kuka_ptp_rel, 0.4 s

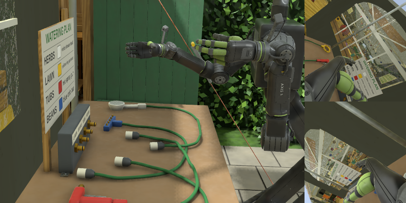R joints 36 26 -22 93 97 -35 46, 581 -65 310, -1 99 16, 100 1 -3, 96, tips 15 -12 123, 21 106 124, 4 106 125, -13 107 122, -28 104 102. L joints 0 31 83 143 71 -83 95, 284 474 425, 92 -38 13, -39 -91 11, 96, tips 15 12 123, 23 -106 124, 6 -106 125, -10 -40 67, -22 -38 63. Torso joints 413. Camera 265 1732 600, 14 -95 -28, -99 -15 3

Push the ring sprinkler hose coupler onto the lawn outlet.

L: PTP_REL {A1 -1.62, A2 -4.17, A3 -5.32, A4 -0.01, A5 -5.73, A6 2.51, A7 -4.78}
L: GRIP(71.0)
L: SET_thumb({thumb_x 0.1, thumb_y -17.6, thumb_z 1.1})
L: SET_index({index_x 0.8, index_y 18.6, index_z 1.3})
L: SET_middle({middle_x -0.1, middle_y 17.4, middle_z 0.0})
L: SET_little({little_x 0.2, little_y -1.1, little_z -3.4})
